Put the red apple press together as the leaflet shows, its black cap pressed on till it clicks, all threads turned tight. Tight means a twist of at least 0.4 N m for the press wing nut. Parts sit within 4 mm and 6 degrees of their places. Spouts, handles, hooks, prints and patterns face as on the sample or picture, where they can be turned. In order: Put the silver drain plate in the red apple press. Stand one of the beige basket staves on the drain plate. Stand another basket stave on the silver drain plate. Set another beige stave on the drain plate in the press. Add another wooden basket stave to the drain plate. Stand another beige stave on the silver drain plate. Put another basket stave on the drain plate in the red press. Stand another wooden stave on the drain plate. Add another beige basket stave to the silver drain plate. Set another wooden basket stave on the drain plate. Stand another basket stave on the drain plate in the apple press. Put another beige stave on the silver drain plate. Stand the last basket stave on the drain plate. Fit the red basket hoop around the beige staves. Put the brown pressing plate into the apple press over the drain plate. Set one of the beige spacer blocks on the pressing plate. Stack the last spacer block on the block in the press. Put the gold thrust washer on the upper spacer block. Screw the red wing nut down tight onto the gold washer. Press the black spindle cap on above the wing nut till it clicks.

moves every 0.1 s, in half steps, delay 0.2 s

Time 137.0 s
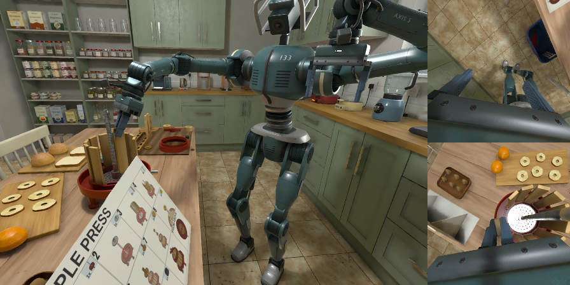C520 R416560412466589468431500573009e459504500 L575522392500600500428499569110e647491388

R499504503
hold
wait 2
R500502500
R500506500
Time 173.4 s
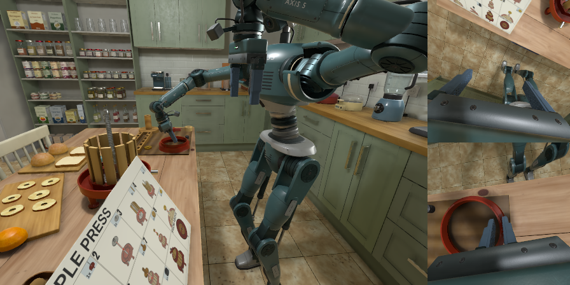C520 R444606527541591508520500402016e476520560 L514522380500600501472499596110e574491341

R499500498
hold
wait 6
R496520498
R493538495
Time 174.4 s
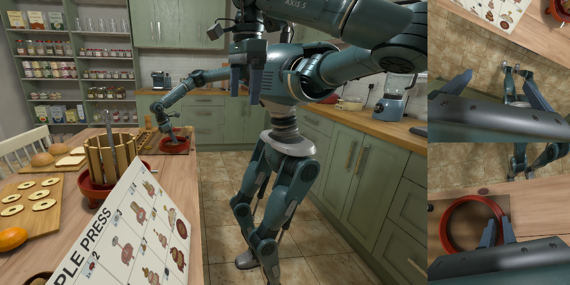C520 R444606527541591508520500402016e476521560 L514522380500600501472499596110e574491341

R495534496
R499518498
R500508500
hold
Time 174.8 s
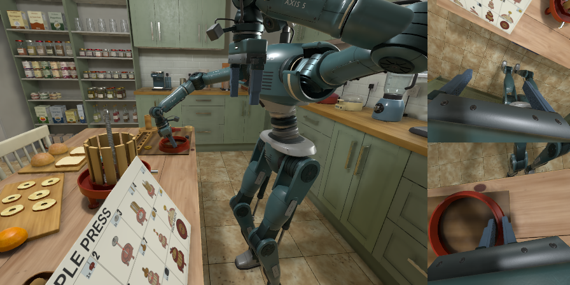C520 R443612526541591508520500402016e475524557 L514522380500600501472499596110e574491341

hold
R499500498500498500483
hold
R500498500
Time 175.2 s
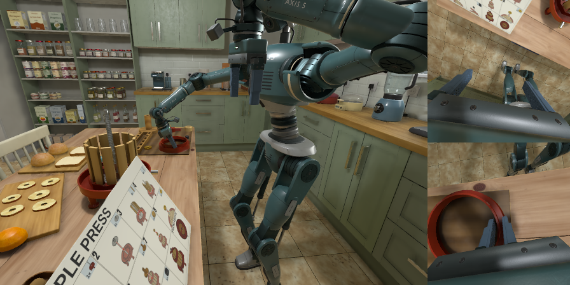C520 R443613526541591509521500402009e475525556 L514522380500600501472499596110e574491341

hold
hold
hold
hold
R500500500
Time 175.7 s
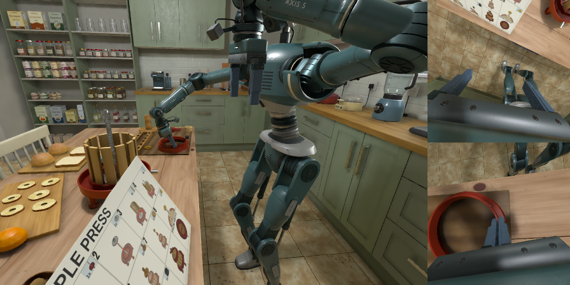C520 R443613526541591509521500402002e475525557 L514522380500600501472499596110e574491341

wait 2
R500478500
R499454498500498500500
R494438490500488500500
R492436479502474499500
R489456469503460501500
